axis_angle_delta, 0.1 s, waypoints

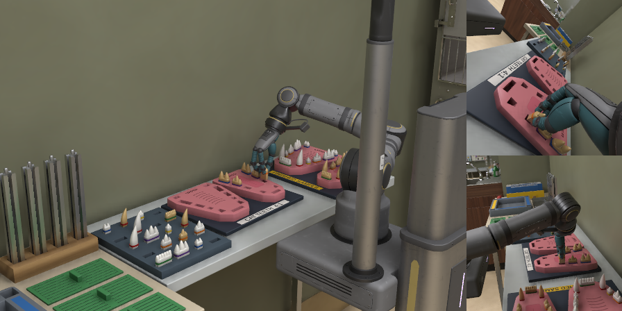R 457 -76 874, 0 0 -100, 10 100 0, 8, tips 13 27 105, 19 46 106, 3 49 105. Base. Camera -822 1307 1605, 67 -66 -34, -70 -71 0

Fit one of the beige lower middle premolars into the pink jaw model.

position: 0.0 0.2 -0.6; rotation: -0.11 -0.03 -0.99 7.0; gripper: 0.0; thumb: 0.2 1.0 -0.3; index: -0.2 -0.8 -0.2; middle: 0.0 -0.2 -0.1
base: 0.1 0.0 0.0
